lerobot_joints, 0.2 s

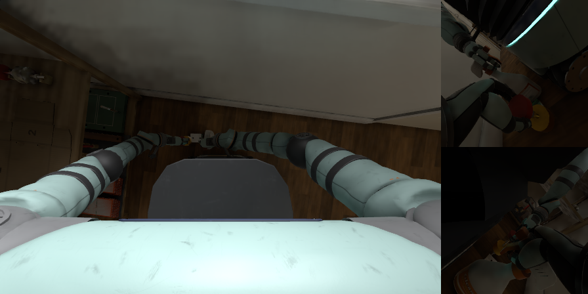R joints 50 8 -92 46 -44 6 64, 292 71 213, 1 13 -99, -2 99 13, 0, tips 14 40 100, 18 48 105, 4 45 103. L joints 37 22 -59 22 -45 50 7, 305 207 158, 7 -12 -99, -2 99 -12, 44, tips 15 -11 104, 17 -68 106, 4 -67 105. Torso joints 24. Base. Head 0 62. Camera 284 1 1036, -1 0 -100, 0 -100 0
{"right_j1.pos": 50.2, "right_j2.pos": 7.8, "right_j3.pos": -91.6, "right_j4.pos": 45.9, "right_j5.pos": -43.7, "right_j6.pos": 6.2, "right_j7.pos": 63.7, "right_grip.pos": 0, "right_thumb_x.pos": 13.9, "right_thumb_y.pos": 40.4, "right_thumb_z.pos": 100.1, "right_index_x.pos": 17.9, "right_index_y.pos": 48.5, "right_index_z.pos": 105.4, "right_middle_x.pos": 4.2, "right_middle_y.pos": 44.7, "right_middle_z.pos": 102.8, "left_j1.pos": 36.6, "left_j2.pos": 22.1, "left_j3.pos": -59.4, "left_j4.pos": 22.2, "left_j5.pos": -45.1, "left_j6.pos": 49.9, "left_j7.pos": 7.4, "left_grip.pos": 55, "left_thumb_x.pos": 14.7, "left_thumb_y.pos": -11.1, "left_thumb_z.pos": 104.5, "left_index_x.pos": 17.3, "left_index_y.pos": -68.0, "left_index_z.pos": 105.5, "left_middle_x.pos": 3.5, "left_middle_y.pos": -67.4, "left_middle_z.pos": 105.1, "t1.pos": 23.6, "forward.pos": 0.0, "left.pos": 0.0, "turn_left.pos": 0.0, "pan.pos": 0.0, "tilt.pos": 62.0}

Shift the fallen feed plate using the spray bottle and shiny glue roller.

{"right_j1.pos": 50.2, "right_j2.pos": 7.8, "right_j3.pos": -91.5, "right_j4.pos": 45.8, "right_j5.pos": -43.7, "right_j6.pos": 6.2, "right_j7.pos": 63.6, "right_grip.pos": 3, "right_thumb_x.pos": 12.9, "right_thumb_y.pos": 33.4, "right_thumb_z.pos": 101.1, "right_index_x.pos": 17.9, "right_index_y.pos": 53.4, "right_index_z.pos": 104.4, "right_middle_x.pos": 4.2, "right_middle_y.pos": 51.7, "right_middle_z.pos": 102.8, "left_j1.pos": 36.5, "left_j2.pos": 22.2, "left_j3.pos": -59.4, "left_j4.pos": 22.5, "left_j5.pos": -45.1, "left_j6.pos": 50.0, "left_j7.pos": 7.4, "left_grip.pos": 35, "left_thumb_x.pos": 14.8, "left_thumb_y.pos": -41.1, "left_thumb_z.pos": 96.5, "left_index_x.pos": 16.3, "left_index_y.pos": -49.0, "left_index_z.pos": 101.5, "left_middle_x.pos": 4.5, "left_middle_y.pos": -56.3, "left_middle_z.pos": 102.1, "t1.pos": 23.7, "forward.pos": -0.1, "left.pos": 0.0, "turn_left.pos": 0.0, "pan.pos": 0.0, "tilt.pos": 62.0}
